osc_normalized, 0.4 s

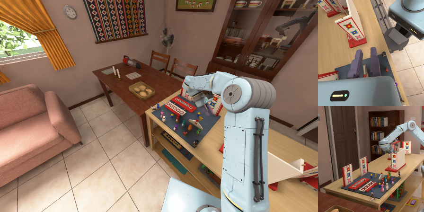R 491 113 284, -46 -68 -57, -83 56 1, 20. Base. Head 22 43. Camera 17 216 718, 68 27 -69, 37 -93 0

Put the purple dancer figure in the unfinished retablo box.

[-0.031, 0.147, 0.008, -0.061, 0.002, 0.183, 0.44, 0.000, 0.000, 0.000, 0.000, 0.000]
